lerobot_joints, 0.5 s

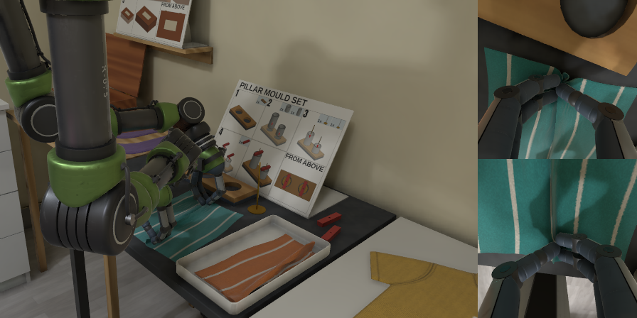R joints -39 -8 98 38 -79 103, 310 45 815, 1 -1 -100, 37 -93 1, 0, tips 0 -5 141, 12 7 144, -12 7 144. L joints -5 4 84 36 -72 110, 510 120 815, -1 1 -100, 36 -93 -1, 0, tips 0 7 142, 12 -5 144, -12 -6 144. Torso joints 715. Base. Camera -129 -767 1394, 59 71 -39, 78 -63 5
{"right_j1.pos": -38.6, "right_j2.pos": -8.5, "right_j3.pos": 97.9, "right_j4.pos": 38.0, "right_j5.pos": -78.7, "right_j6.pos": 103.0, "right_grip.pos": 0, "right_thumb_x.pos": 0.0, "right_thumb_y.pos": -5.3, "right_thumb_z.pos": 141.3, "right_index_x.pos": 11.5, "right_index_y.pos": 6.6, "right_index_z.pos": 144.0, "right_middle_x.pos": -11.5, "right_middle_y.pos": 7.1, "right_middle_z.pos": 143.9, "left_j1.pos": -5.3, "left_j2.pos": 4.2, "left_j3.pos": 84.4, "left_j4.pos": 36.4, "left_j5.pos": -72.5, "left_j6.pos": 110.3, "left_grip.pos": 0, "left_thumb_x.pos": 0.0, "left_thumb_y.pos": 7.0, "left_thumb_z.pos": 142.0, "left_index_x.pos": 11.5, "left_index_y.pos": -5.3, "left_index_z.pos": 143.5, "left_middle_x.pos": -11.5, "left_middle_y.pos": -5.9, "left_middle_z.pos": 144.0, "t1.pos": 714.5, "forward.pos": 0.0, "left.pos": 0.0, "turn_left.pos": 0.0}

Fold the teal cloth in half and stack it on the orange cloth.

{"right_j1.pos": -38.5, "right_j2.pos": -8.8, "right_j3.pos": 102.6, "right_j4.pos": 37.5, "right_j5.pos": -82.2, "right_j6.pos": 105.5, "right_grip.pos": 0, "right_thumb_x.pos": 0.0, "right_thumb_y.pos": 3.0, "right_thumb_z.pos": 138.3, "right_index_x.pos": 11.5, "right_index_y.pos": 0.7, "right_index_z.pos": 141.8, "right_middle_x.pos": -11.5, "right_middle_y.pos": 1.3, "right_middle_z.pos": 141.6, "left_j1.pos": -5.2, "left_j2.pos": 3.7, "left_j3.pos": 89.2, "left_j4.pos": 35.6, "left_j5.pos": -75.9, "left_j6.pos": 113.0, "left_grip.pos": 0, "left_thumb_x.pos": 0.0, "left_thumb_y.pos": -2.1, "left_thumb_z.pos": 138.0, "left_index_x.pos": 11.5, "left_index_y.pos": -0.5, "left_index_z.pos": 141.3, "left_middle_x.pos": -11.5, "left_middle_y.pos": 0.9, "left_middle_z.pos": 141.4, "t1.pos": 714.4, "forward.pos": 0.1, "left.pos": -0.2, "turn_left.pos": 0.0}
